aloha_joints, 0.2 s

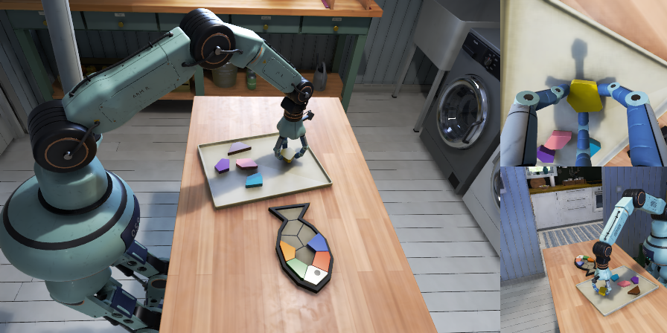R joints -29 54 72 -4 48 111, 526 303 836, 0 0 -100, 18 -98 0, 47, tips 0 -32 146, 28 16 147, -27 15 146. Torso joints 287. Base. Camera 356 -583 1604, 3 73 -69, 100 -2 3
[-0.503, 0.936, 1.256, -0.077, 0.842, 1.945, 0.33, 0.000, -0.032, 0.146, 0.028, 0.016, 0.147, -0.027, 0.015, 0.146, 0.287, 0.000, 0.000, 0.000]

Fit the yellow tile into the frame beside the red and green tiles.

[-0.497, 0.885, 1.277, -0.080, 0.871, 1.935, 0.23, 0.000, -0.023, 0.144, 0.016, 0.009, 0.143, -0.016, 0.009, 0.143, 0.288, 0.000, 0.000, 0.000]
